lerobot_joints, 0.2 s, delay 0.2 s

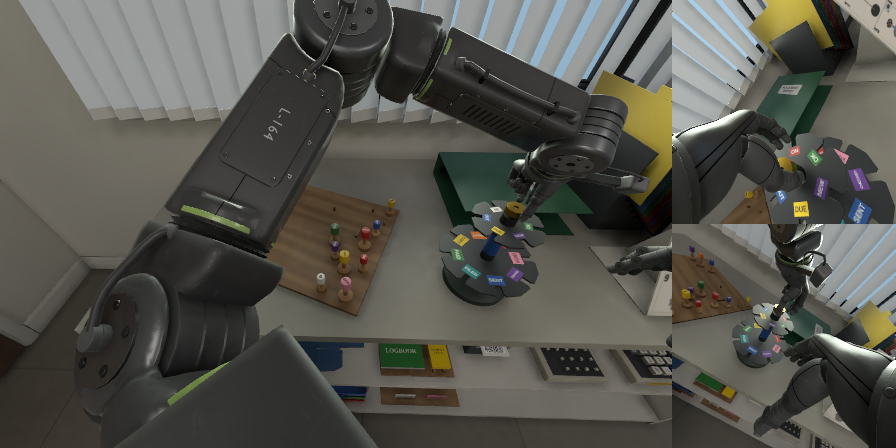R joints -51 144 54 105 120 -35 13, 508 -54 247, -13 12 -98, 71 70 0, 81, tips 13 -10 103, 18 89 104, 3 90 105, -11 90 102, -24 88 86. L joints 122 24 -125 92 81 -65 89, 610 124 224, 0 0 -100, -94 -34 0, 40, tips 14 -13 104, 20 -65 106, 5 -65 105, -8 -34 55, -18 -33 50. Torso joints 642. Base. Head 49 45. Camera 108 61 555, 46 54 -70, 76 -65 0
{"right_j1.pos": -51.5, "right_j2.pos": 144.1, "right_j3.pos": 54.3, "right_j4.pos": 105.5, "right_j5.pos": 120.1, "right_j6.pos": -35.2, "right_j7.pos": 12.7, "right_grip.pos": 100, "right_thumb_x.pos": 12.6, "right_thumb_y.pos": -10.4, "right_thumb_z.pos": 103.3, "right_index_x.pos": 17.7, "right_index_y.pos": 89.0, "right_index_z.pos": 104.3, "right_middle_x.pos": 3.3, "right_middle_y.pos": 89.6, "right_middle_z.pos": 105.3, "right_ring_x.pos": -10.5, "right_ring_y.pos": 89.9, "right_ring_z.pos": 102.2, "right_little_x.pos": -23.6, "right_little_y.pos": 87.9, "right_little_z.pos": 85.7, "left_j1.pos": 122.5, "left_j2.pos": 24.0, "left_j3.pos": -125.3, "left_j4.pos": 92.0, "left_j5.pos": 80.6, "left_j6.pos": -64.8, "left_j7.pos": 89.1, "left_grip.pos": 49, "left_thumb_x.pos": 13.7, "left_thumb_y.pos": -12.7, "left_thumb_z.pos": 104.4, "left_index_x.pos": 20.2, "left_index_y.pos": -65.0, "left_index_z.pos": 105.6, "left_middle_x.pos": 4.9, "left_middle_y.pos": -64.7, "left_middle_z.pos": 105.1, "left_ring_x.pos": -8.3, "left_ring_y.pos": -33.9, "left_ring_z.pos": 55.4, "left_little_x.pos": -17.9, "left_little_y.pos": -33.1, "left_little_z.pos": 49.9, "t1.pos": 641.6, "forward.pos": 0.0, "left.pos": 0.0, "turn_left.pos": 0.0, "pan.pos": 49.1, "tilt.pos": 44.7}

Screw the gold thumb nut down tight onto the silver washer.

{"right_j1.pos": -51.5, "right_j2.pos": 144.1, "right_j3.pos": 54.3, "right_j4.pos": 105.5, "right_j5.pos": 120.1, "right_j6.pos": -35.2, "right_j7.pos": 12.7, "right_grip.pos": 100, "right_thumb_x.pos": 12.5, "right_thumb_y.pos": -10.3, "right_thumb_z.pos": 103.3, "right_index_x.pos": 17.8, "right_index_y.pos": 89.0, "right_index_z.pos": 104.3, "right_middle_x.pos": 3.3, "right_middle_y.pos": 89.6, "right_middle_z.pos": 105.3, "right_ring_x.pos": -10.6, "right_ring_y.pos": 89.9, "right_ring_z.pos": 102.2, "right_little_x.pos": -23.7, "right_little_y.pos": 87.8, "right_little_z.pos": 85.8, "left_j1.pos": 123.9, "left_j2.pos": 26.5, "left_j3.pos": -125.6, "left_j4.pos": 96.6, "left_j5.pos": 79.5, "left_j6.pos": -65.5, "left_j7.pos": 90.9, "left_grip.pos": 47, "left_thumb_x.pos": 11.8, "left_thumb_y.pos": -14.6, "left_thumb_z.pos": 104.3, "left_index_x.pos": 20.2, "left_index_y.pos": -65.0, "left_index_z.pos": 105.6, "left_middle_x.pos": 4.8, "left_middle_y.pos": -64.7, "left_middle_z.pos": 105.0, "left_ring_x.pos": -8.4, "left_ring_y.pos": -33.9, "left_ring_z.pos": 55.0, "left_little_x.pos": -17.8, "left_little_y.pos": -33.1, "left_little_z.pos": 49.9, "t1.pos": 641.7, "forward.pos": 0.2, "left.pos": 0.1, "turn_left.pos": 0.0, "pan.pos": 49.0, "tilt.pos": 44.7}
